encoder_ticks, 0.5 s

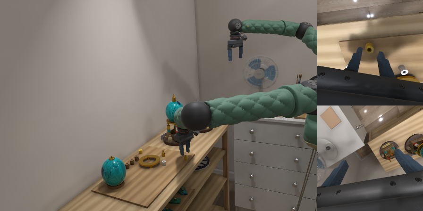R joints 118 40 -95 102 -66 98 -118, 726 -143 1329, 0 0 -100, 0 100 0, 110. L joints 99 68 -119 111 86 -70 42, 683 438 885, 0 0 -100, 2 100 0, 36. Torso joints 702. Base. Camera -372 1497 1644, 73 -62 -30, -67 -74 -9
3395,2507,964,3209,1292,3165,710,110,3177,2817,699,3310,3022,1255,2531,36,702,0,0,2048

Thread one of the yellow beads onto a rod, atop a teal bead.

3395,2507,964,3209,1292,3165,709,110,3177,2814,700,3308,3023,1255,2531,36,702,0,0,2048
